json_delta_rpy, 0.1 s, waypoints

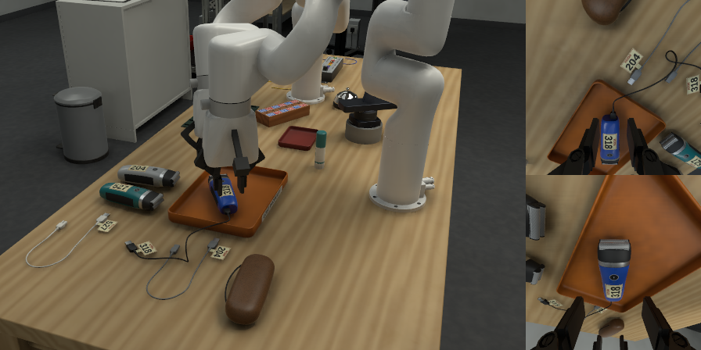R 446 242 100, 0 35 -94, -100 0 -1, 72. L 451 367 113, 1 -3 -100, 100 2 1, 36. Camera 629 1288 632, -23 -85 -47, -97 25 2

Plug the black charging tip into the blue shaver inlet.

{"right": {"position": {"x": -0.4, "y": -5.9, "z": 15.0}, "rotation": {"roll": -0.1, "pitch": 0.2, "yaw": 0.2}}, "left": {"position": {"x": 0.0, "y": 7.0, "z": 14.6}, "rotation": {"roll": -0.1, "pitch": 0.4, "yaw": 0.0}}}
